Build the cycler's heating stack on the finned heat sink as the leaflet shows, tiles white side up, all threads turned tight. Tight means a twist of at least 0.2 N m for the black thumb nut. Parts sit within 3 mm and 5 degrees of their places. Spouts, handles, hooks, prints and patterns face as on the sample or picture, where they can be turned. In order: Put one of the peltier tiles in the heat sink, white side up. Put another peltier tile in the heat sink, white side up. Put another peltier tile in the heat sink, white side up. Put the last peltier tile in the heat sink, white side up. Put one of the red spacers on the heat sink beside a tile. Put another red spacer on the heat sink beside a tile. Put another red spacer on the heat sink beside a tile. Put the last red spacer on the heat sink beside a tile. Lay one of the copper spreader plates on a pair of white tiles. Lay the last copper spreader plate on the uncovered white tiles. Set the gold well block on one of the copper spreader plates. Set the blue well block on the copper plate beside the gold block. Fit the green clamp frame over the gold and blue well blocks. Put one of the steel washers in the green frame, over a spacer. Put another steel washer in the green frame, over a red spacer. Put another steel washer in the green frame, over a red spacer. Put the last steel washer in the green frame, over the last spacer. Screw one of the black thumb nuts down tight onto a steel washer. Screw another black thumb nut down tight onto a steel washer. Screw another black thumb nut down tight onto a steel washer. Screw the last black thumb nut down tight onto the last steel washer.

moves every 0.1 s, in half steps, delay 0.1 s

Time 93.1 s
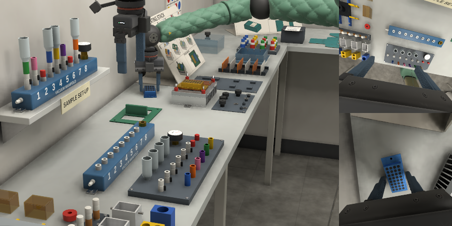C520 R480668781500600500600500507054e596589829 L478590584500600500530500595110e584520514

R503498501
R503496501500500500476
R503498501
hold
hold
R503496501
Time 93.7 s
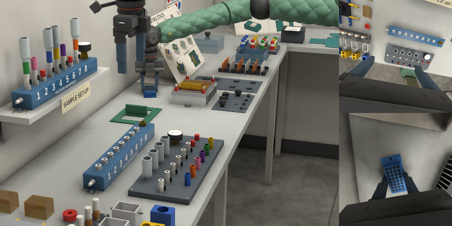C520 R480668781500600500600500507041e596589829 L478590584500600500530500595110e584520514

R503486501
R504472503500498500500
R513448499498490501500
R526432497498482501500
R539434497500474500500
R546446493500468500500
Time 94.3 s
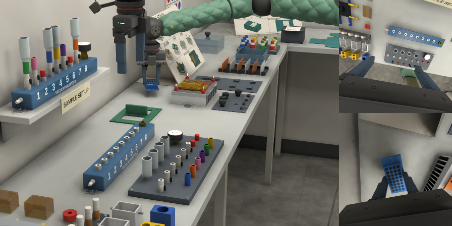C520 R484657780500600500599500517041e600584833 L478590584500600500530500595110e584520514

R549458494500466500500
R549468494499466498500
R550474495499464498500
R551476493500464500500e516490512
R549478494500466500500e518490513
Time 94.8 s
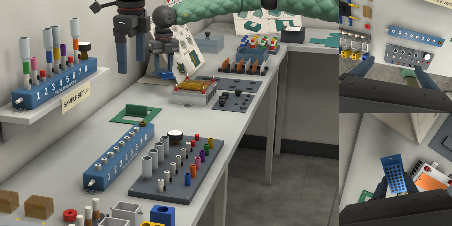C520 R496648778500600500588500548041e609580839 L478590584500600500530500595110e584520514

R551480493500466500500e518498513
R552488494500466500500e521504514
R549488494500466500500e517500511
R549492494499464498500e517502511
R548492492499464498500
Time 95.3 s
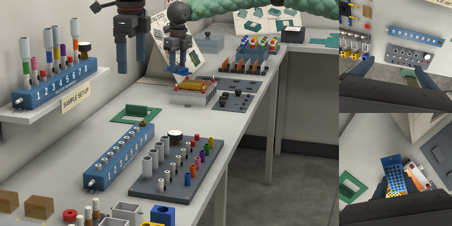C520 R510644776500600500567500575041e618578845 L478590584500600500530500595110e584520514

R549496494500466500500
R549498494500466500500
R545504496500468500500
R539510497500472500500
R532518496500478500500
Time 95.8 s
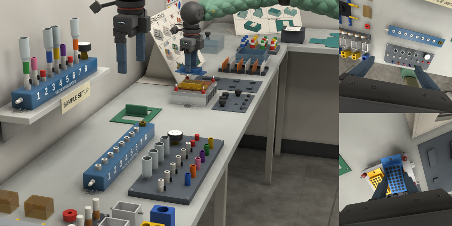C520 R522645774500600500539500592041e625579849 L478590584500600500530500595110e583520514

R526522497499484498500
R515522499499490498500
R507514501
R503506501
hold
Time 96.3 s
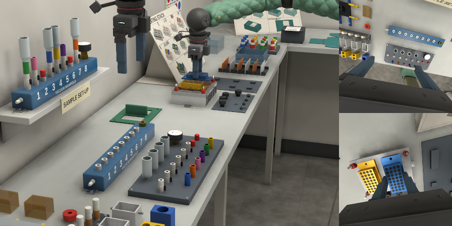C520 R526651773500600500530500596041e627582850 L478590584500600500530500595110e583520514

R503496501
hold
hold
R503502501
R503506501
R503506501
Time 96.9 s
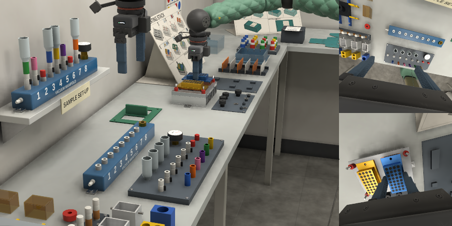C520 R526652773500600500530500596041e626582850 L478590584500600500530500595110e583520514

R503506501
R503506501
R503504501
hold
hold
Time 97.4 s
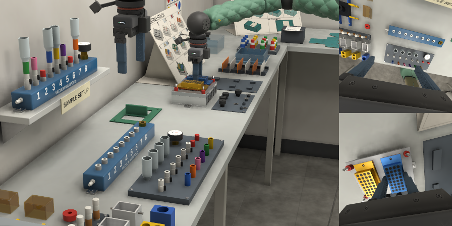C520 R526653773500600500530500596041e626583850 L478590584500600500530500595110e583520514

R503500501500500500510
R503500501500500500508
hold
hold
R504490503e491494496 Le484498513
R504478503
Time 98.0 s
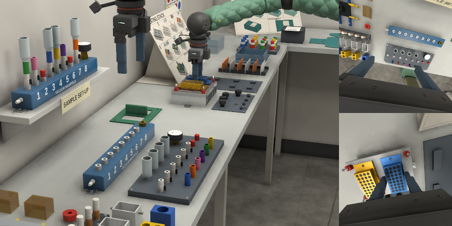C520 R526654773500600500530500596049e626582850 L478590584500600500530500595110e583520514

R497468495
R484464484
R465472465500500500477
R446482443
R432490430e407498444
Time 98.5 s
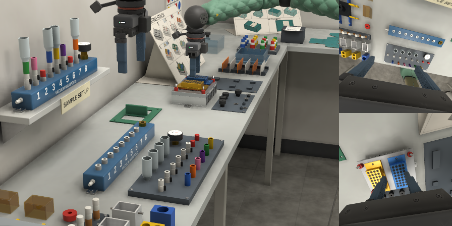C520 R521647768500600500530500596049e617579844 L478590584500600500530500595110e583520514

R427496426e406496437
R425500422
R430504427
R429506425
R429508425
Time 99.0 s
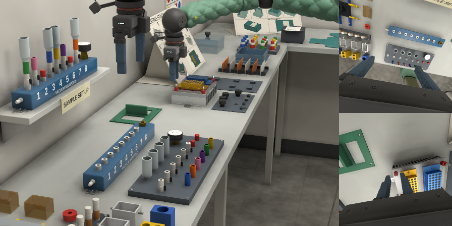C520 R500647747501600500530499595026e594580827 L478590584500600500530500595110e584520514

R426510424
R426512424
R432514430e429514411
R437518434
R448518446
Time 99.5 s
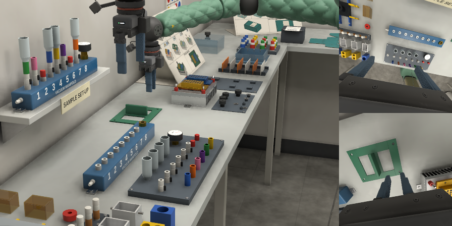C520 R480652726501600500530499596026e575582805 L478590584500600500530500595110e584520514

R461518458
R473516471
R485514485
R494508494
R500502500
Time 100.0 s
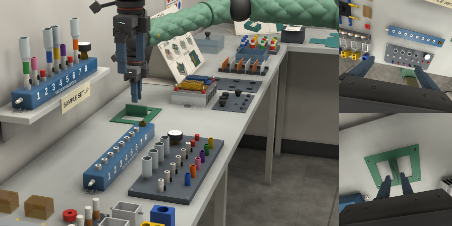C520 R471657717500600500530500596026e569585796 L478590584500600500530500595110e584520514

hold
hold
hold
R504506500
R507516501
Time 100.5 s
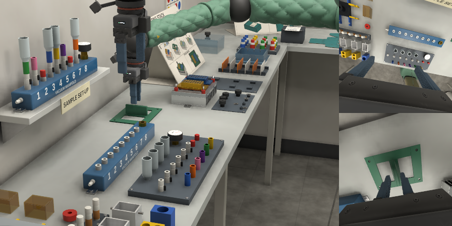C520 R471658717500600500530500596026e569586796 L478590584500600500530500595110e584520514

R505524502
R504528503
R503522501
R503512501
R503504501
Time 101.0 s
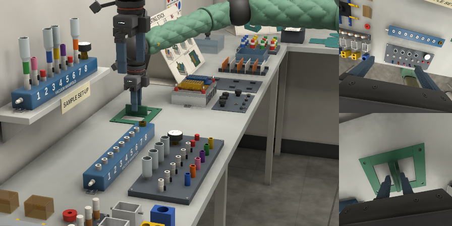C520 R471664717500600500530500596026e569589796 L478590584500600500530500595110e584520514

hold
R503498501498500501474
hold
R503496501500500500500
R503496501
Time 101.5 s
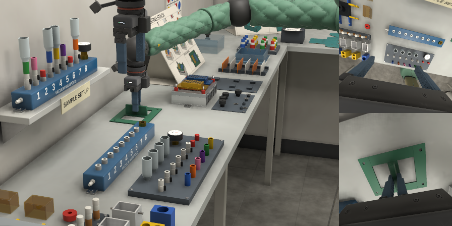C520 R471665717500600500530500596009e569590796 L478590584500600500530500595110e584520514

R503494501
R503484501
R504470503
R512446509
R522426520
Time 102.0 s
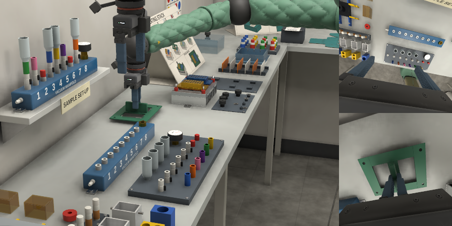C520 R472659717500600500530500596009e570587798 L478590584500600500530500595110e584520514

R538420536
R554430548
R567442559
R572456565e547482561
R575464571e552480562
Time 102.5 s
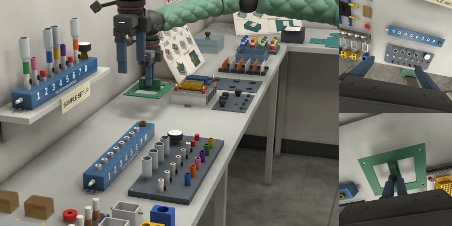C520 R486642731499600500530500596009e582578815 L478590584500600500530500595110e584519514

R577474570
R581482572
R580486570
R581492572
R578498571
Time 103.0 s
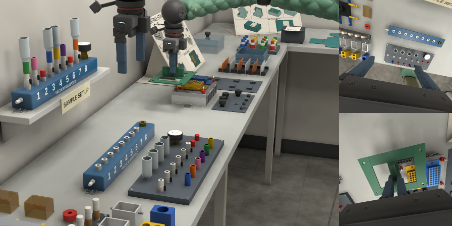C520 R507638750500600500530500596009e602575834 L478590584500600500530500595110e584520514

R573504567
R565508560e558504539
R553514546
R539516533
R521516518
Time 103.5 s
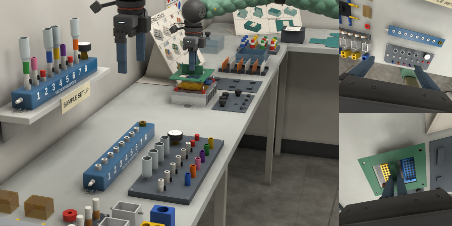C520 R523642764500600500530500596009e619577846 L478590584500600500530500595110e584520514

R508514507
R504506503
hold
hold
hold
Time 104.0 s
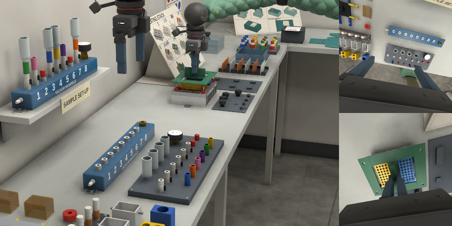C520 R524644765500600500530500596009e620578846 L478590584500600500530500595110e583520514

R503502501
R503508501
R503510501
R503508501
R503510501
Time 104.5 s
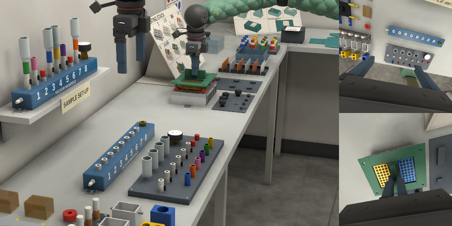C520 R524646765500600500530500596009e620579846 L478590584500600500530500595110e583520514

R503514501
R504514503
R504510503
hold
R503498501
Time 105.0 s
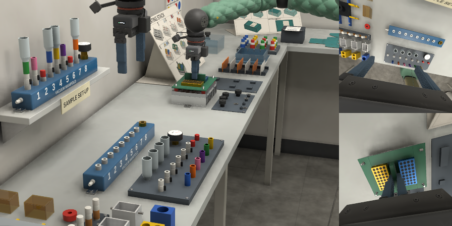C520 R524649765500600500530500596009e620581846 L478590584500600500530500595110e584520514

hold
hold
R503500501500500500511
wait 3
R503490501
R503478501
